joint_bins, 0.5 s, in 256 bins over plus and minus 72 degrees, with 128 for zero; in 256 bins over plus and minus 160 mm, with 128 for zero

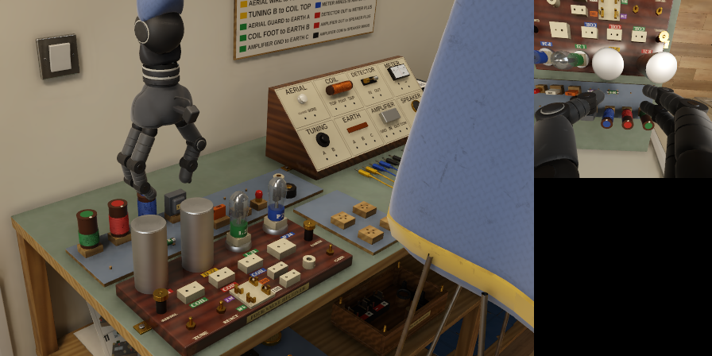R joints 98 6 -111 103 -68 4 96, 638 141 191, -1 1 -100, -1 100 1, 61, tips 0 -42 176, 15 41 178, -15 41 178. Torso joints 853. Base. Camera -165 665 670, 65 -62 -44, -68 -73 4

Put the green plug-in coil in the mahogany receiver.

124 113 124 92 130 138 110 102 128 128 128 128 128 128 128 128 128 127 128 128 128
